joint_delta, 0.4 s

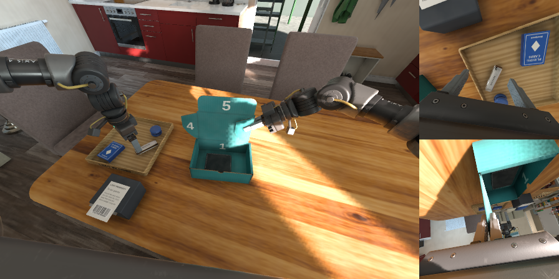R joints 84 37 -87 89 -44 30 60, 573 -82 923, -6 82 -57, -100 -6 3, 6. L joints 111 48 -120 109 -72 9 111, 491 358 869, 0 -1 -100, 62 78 -1, 87. Torso joints 649. Base. Camera 127 9 1343, 66 8 -75, 11 -99 0

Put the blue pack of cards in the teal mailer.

R501499499499498499501494 L494596447350505509449500 T499 B500500500
